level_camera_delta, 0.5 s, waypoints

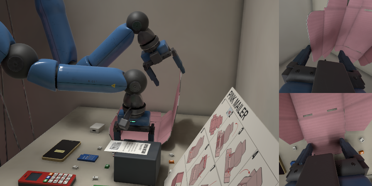R -5 416 967, 2 98 18, 99 0 -12, 94. L 113 220 1164, 53 82 20, -85 50 18, 94. Base. Camera 1233, 1 24 97, 100 -3 0

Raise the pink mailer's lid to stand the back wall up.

R500510500500501501501 L380503523531493489500 B500500500
